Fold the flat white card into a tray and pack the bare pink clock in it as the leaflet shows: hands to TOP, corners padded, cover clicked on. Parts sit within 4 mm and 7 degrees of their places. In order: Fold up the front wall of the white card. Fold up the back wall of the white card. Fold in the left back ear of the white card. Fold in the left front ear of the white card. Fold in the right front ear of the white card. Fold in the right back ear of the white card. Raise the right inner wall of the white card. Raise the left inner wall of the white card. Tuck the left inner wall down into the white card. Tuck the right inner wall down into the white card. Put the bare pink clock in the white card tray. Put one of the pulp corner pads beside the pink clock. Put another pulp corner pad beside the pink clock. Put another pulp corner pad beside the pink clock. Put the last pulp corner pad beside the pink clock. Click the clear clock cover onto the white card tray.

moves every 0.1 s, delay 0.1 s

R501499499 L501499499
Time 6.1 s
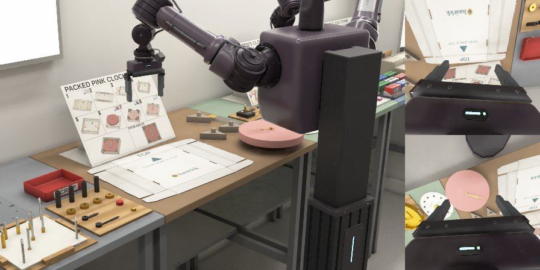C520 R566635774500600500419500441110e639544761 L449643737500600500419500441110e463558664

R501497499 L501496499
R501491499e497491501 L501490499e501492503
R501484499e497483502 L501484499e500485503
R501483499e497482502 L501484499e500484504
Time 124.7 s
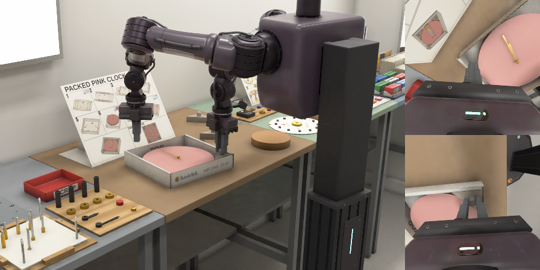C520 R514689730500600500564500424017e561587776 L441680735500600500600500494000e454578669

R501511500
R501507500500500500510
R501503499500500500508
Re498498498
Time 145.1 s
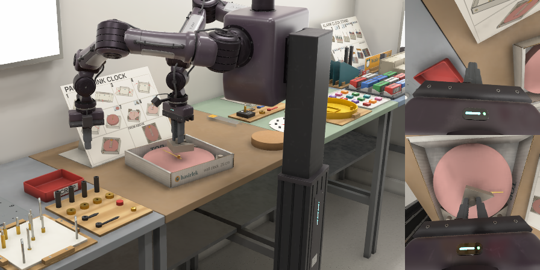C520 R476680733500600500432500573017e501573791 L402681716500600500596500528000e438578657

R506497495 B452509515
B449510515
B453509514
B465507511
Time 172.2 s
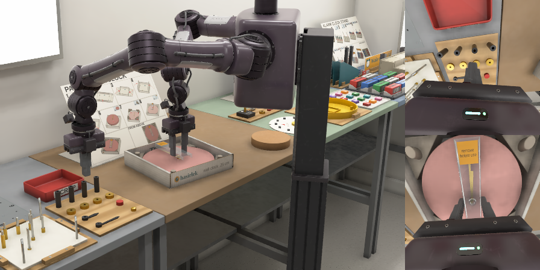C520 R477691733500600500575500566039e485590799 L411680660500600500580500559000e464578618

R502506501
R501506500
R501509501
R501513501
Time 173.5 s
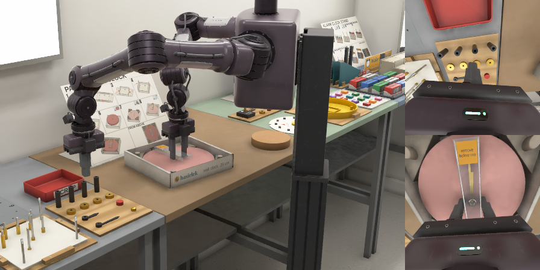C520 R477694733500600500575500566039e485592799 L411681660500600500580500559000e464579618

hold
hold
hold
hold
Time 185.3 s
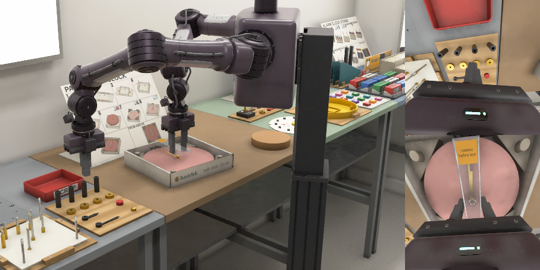C520 R476689734500600500576500565039e486589800 L411680660500600500580500559000e464578618

R501504499
R501508498
R501509499
R501508500
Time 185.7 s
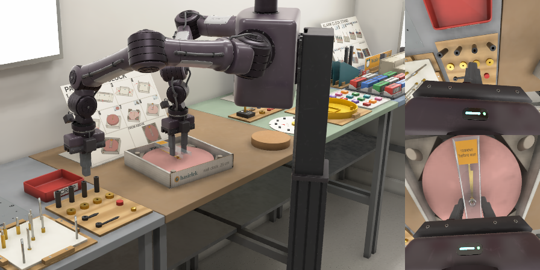C520 R476691733500600500576500565039e485591799 L411680660500600500580500559000e464578618

R501506500
hold
hold
R501500501
R501500501
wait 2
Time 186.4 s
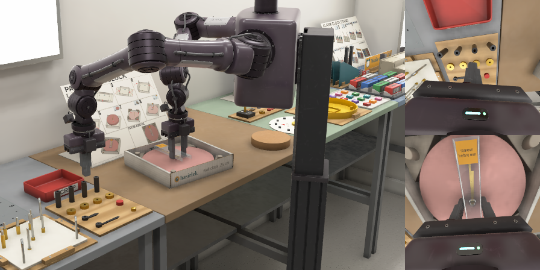C520 R476694733500600500576500565039e485592799 L411680660500600500580500559000e464578618

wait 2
R501501501
R501502501
R501502500
R501501500
hold
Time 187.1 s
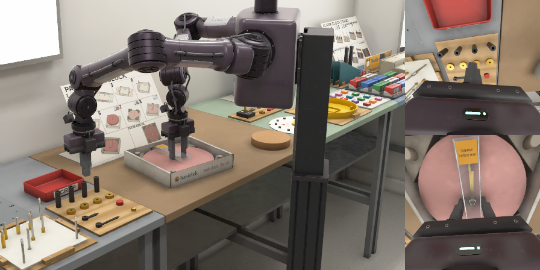C520 R476695733500600500576500565039e485593798 L411680660500600500580500559000e464578618

R501500501
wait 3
R501499500500500500510
R501499500500500500507
hold
hold
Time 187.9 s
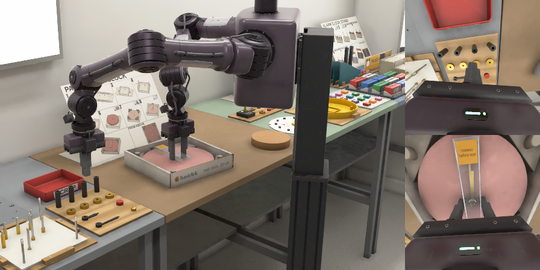C520 R476695733500600500576500565039e485593798 L411680660500600500580500559000e464578618

hold
hold
R501499501
R501497501e499495499
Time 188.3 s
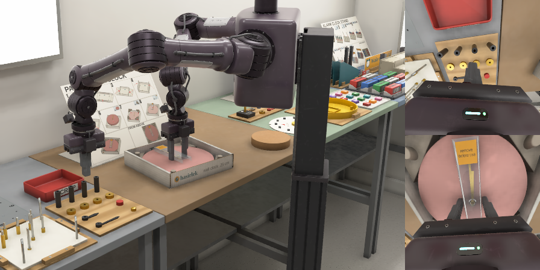C520 R476695733500600500576500565046e485593798 L411680660500600500580500559000e464578618

R502496501
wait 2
R501499501500500500460
R501499501500500500460
R501500500500500500460
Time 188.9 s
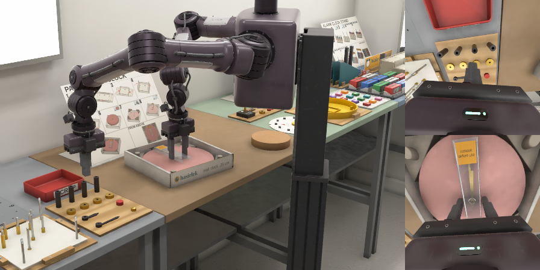C520 R476694733500600500576500565046e485591798 L411680660500600500580500559000e464578618

R501500500
hold
R501499501500500500490
R501499501500500500490
R501501501500500501490
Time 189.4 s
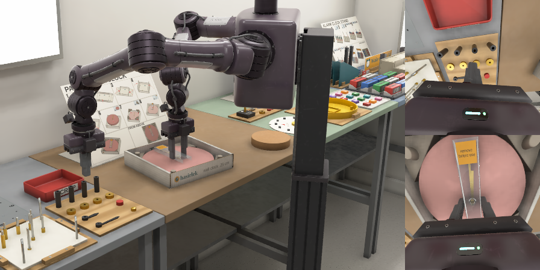C520 R476694733500600500576500565039e485591798 L411680660500600500580500559000e464578618

R501504501
R501505501
R501507501
R501508501
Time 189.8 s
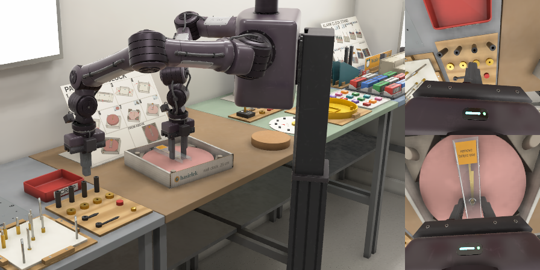C520 R476694733499600500576500565039e485592798 L411680660500600500580500559000e464578618

R501509501
R501509501
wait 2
R501504501
R501500501
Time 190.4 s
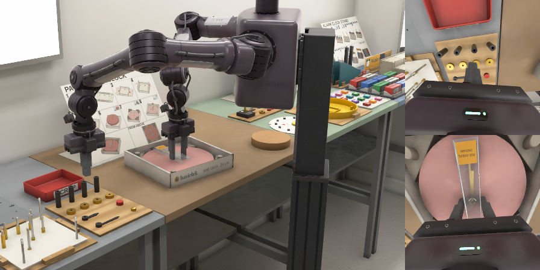C520 R476694733499600500576500565039e485592798 L411680660500600500580500559000e464578618

R501497501
R502496501
R502496500
R502497500
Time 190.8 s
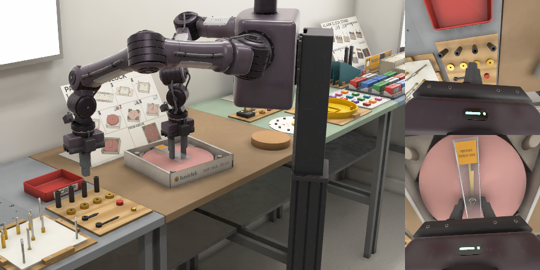C520 R476694733500600500576500565039e485592798 L411680660500600500580500559000e464578618

hold
hold
hold
R501499502
R501499503
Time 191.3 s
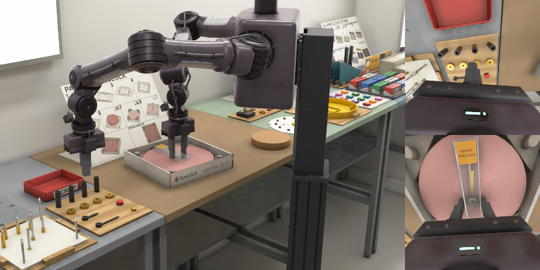C520 R476693733500600500576500565039e485591798 L411680660500600500580500559000e464578618

R501500502
R501501501
R501501500
R501501500500500500521
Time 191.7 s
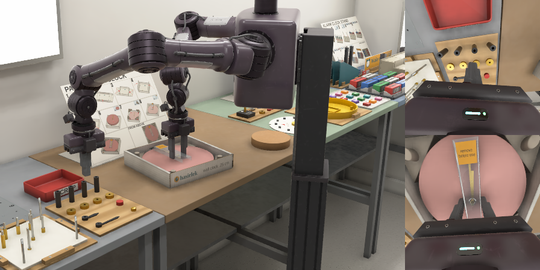C520 R476694733500600500576500565039e485592799 L411680660500600500580500559000e464578618

hold
hold
hold
hold
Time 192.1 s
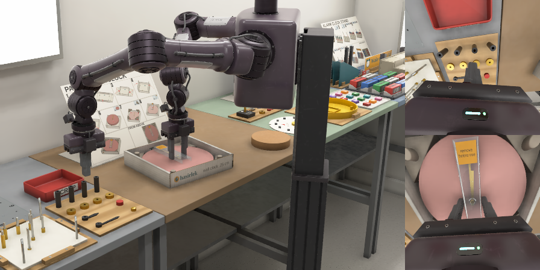C520 R476694733500600500576500565043e485592798 L411680660500600500580500559000e464578618

hold
hold
hold
R501486501 L501499501500500500540
R500473503500500500540 L501499501500500500540
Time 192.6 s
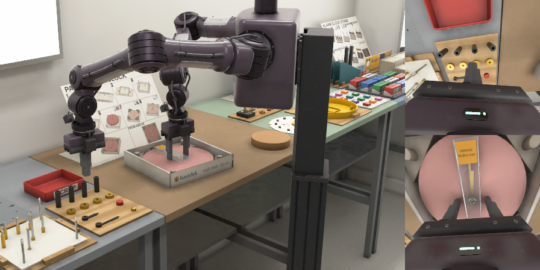C520 R476694733500600500576500565060e485592798 L411680660500600500580500559000e464578618

R494467513500500500540 L502499500500500500540
R488468523500500500540 L502499500500500500540
R482477534500500500540 L502499501500500500540
R477489541500500500540e520488526 L501499502500500500540
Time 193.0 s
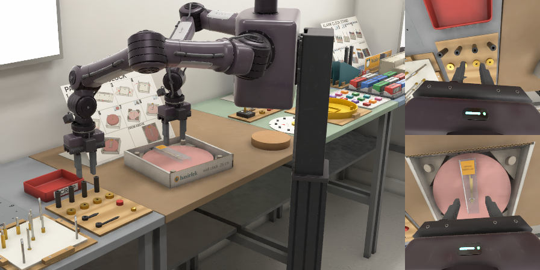C520 R472680740500600500576500565061e489584805 L411680660500600500580500559041e464578618

R475494544500500500540e519490521 L501499501500500500540
R475495544500500500527 L501499500500500500540
R475495543 L502499500500500500533
R476494542
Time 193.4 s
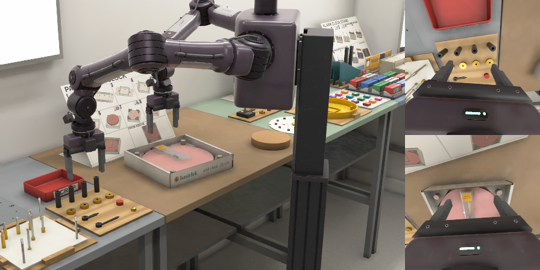C520 R461678759500600500576500565100e498580815 L411680660500600500580500559098e464579618

R479495537
R483496531
R488497522
R493498513 L501499499
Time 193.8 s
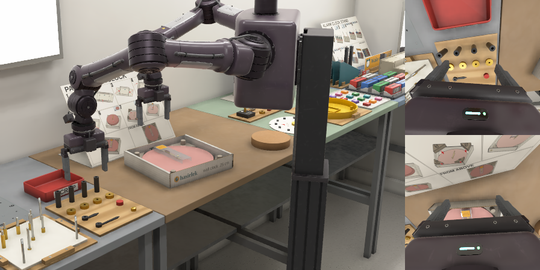C520 R452676773500600499576500565110e503579820 L411680661500600500580500559110e464579618

R498499506
hold
hold
hold
hold
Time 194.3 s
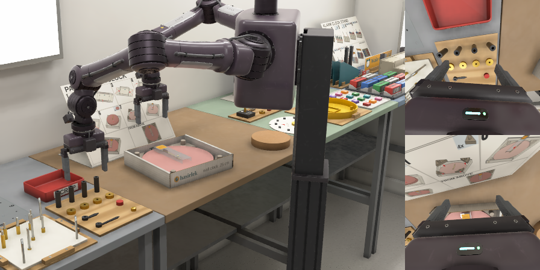C520 R450676777500600500576500565110e504579821 L411680660500600500580500559110e464579618

hold
R501499499
hold
R501500499
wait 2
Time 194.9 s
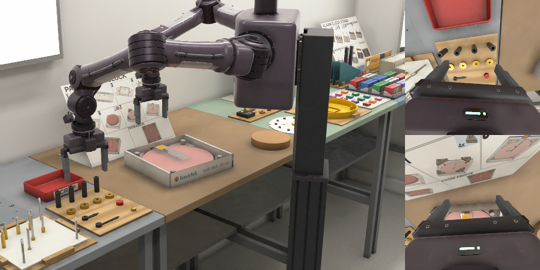C520 R450676777500600500576500565110e504579820 L411680660500600500580500559110e464579618

R501499500
hold
hold
hold
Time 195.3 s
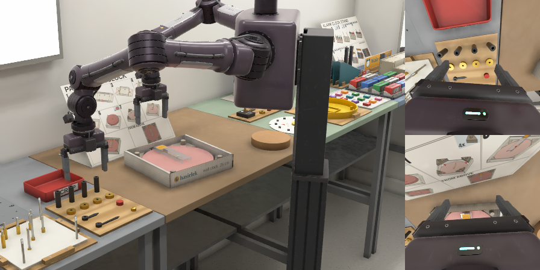C520 R450676777500600500576500565110e504579820 L411680660500600500580500559110e464579618

hold
hold
hold
hold
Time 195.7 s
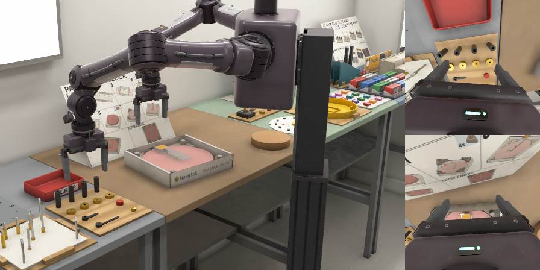C520 R450676777500600500576500565110e504579820 L411680660500600500580500559110e464579618

done
